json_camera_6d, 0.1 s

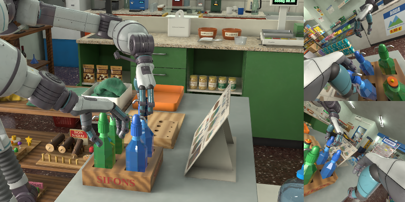R -131 108 1216, 29 86 42, 87 -42 25, 49, tips 22 23 153, 30 93 154, 6 93 154. L -31 29 1494, -2 95 31, -28 -30 91, 30, tips 22 -32 153, 34 -82 155, 8 -82 154. Camera 743, 1 -95 -32
{"right": {"position": [-0.131, 0.108, 1.216], "rotation": [-0.393, -0.291, 0.872, 0.873, -0.416, 0.254], "gripper": 0.049, "thumb": [0.022, 0.023, 0.153], "index": [0.030, 0.093, 0.154], "middle": [0.006, 0.093, 0.154]}, "left": {"position": [-0.031, 0.029, 1.494], "rotation": [-0.960, 0.071, -0.271, -0.280, -0.299, 0.912], "gripper": 0.030, "thumb": [0.022, -0.032, 0.153], "index": [0.034, -0.082, 0.155], "middle": [0.008, -0.082, 0.154]}}

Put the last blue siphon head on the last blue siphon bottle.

{"right": {"position": [-0.131, 0.108, 1.216], "rotation": [-0.393, -0.291, 0.872, 0.873, -0.416, 0.254], "gripper": 0.050, "thumb": [0.022, 0.023, 0.153], "index": [0.030, 0.093, 0.154], "middle": [0.006, 0.093, 0.154]}, "left": {"position": [-0.031, 0.035, 1.496], "rotation": [-0.960, 0.072, -0.271, -0.280, -0.299, 0.912], "gripper": 0.015, "thumb": [0.024, -0.066, 0.141], "index": [0.031, -0.064, 0.149], "middle": [0.008, -0.067, 0.148]}}
